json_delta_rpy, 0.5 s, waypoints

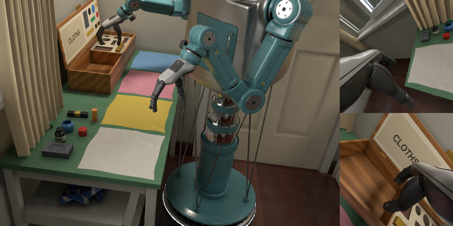R 227 -564 881, -1 -1 -100, 81 -58 0, 62, tips 15 8 124, 21 85 125, 4 85 126. L 431 116 949, 0 0 -100, -100 0 0, 96, tips 15 12 123, 21 -106 124, 4 -106 125. Base. Camera 1072 846 1493, -57 -64 -52, -77 63 7

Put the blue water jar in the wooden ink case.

{"right": {"position": {"x": 143.1, "y": 137.7, "z": -8.4}, "rotation": {"roll": 0.5, "pitch": -0.3, "yaw": 16.9}, "grip": 0.64, "thumb": {"thumb_x": 0.3, "thumb_y": 0.6, "thumb_z": -0.1}, "index": {"index_x": 0.0, "index_y": 0.2, "index_z": 0.0}, "middle": {"middle_x": 0.1, "middle_y": -0.3, "middle_z": 0.0}}, "left": {"position": {"x": 0.1, "y": 0.0, "z": 0.0}}, "base": {"forward": -0.2, "left": -0.2, "turn_left": 0.0}}
